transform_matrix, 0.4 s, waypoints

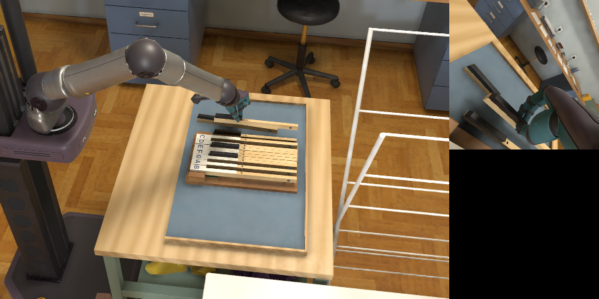R 589 265 89, 27 1 -96, -1 100 1, 5, tips 15 37 124, 23 57 126, 6 57 125, -10 40 59, -21 40 54. Base. Camera 685 -1218 1456, -6 69 -72, 99 11 2
matrix: -0.962 -0.011 0.273 0.589 -0.009 1.000 0.008 0.265 -0.273 0.006 -0.962 0.089; gripper: 0.005; thumb: 0.015 0.037 0.124; index: 0.023 0.057 0.126; middle: 0.006 0.057 0.125; ring: -0.010 0.040 0.059; little: -0.021 0.040 0.054
base: 0.000 0.000 0.000

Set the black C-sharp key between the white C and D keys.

matrix: -0.956 -0.010 0.294 0.588 -0.009 1.000 0.005 0.265 -0.294 0.002 -0.956 0.124; gripper: 0.000; thumb: 0.018 0.062 0.113; index: 0.021 0.045 0.121; middle: 0.006 0.047 0.120; ring: -0.010 0.041 0.057; little: -0.021 0.041 0.052
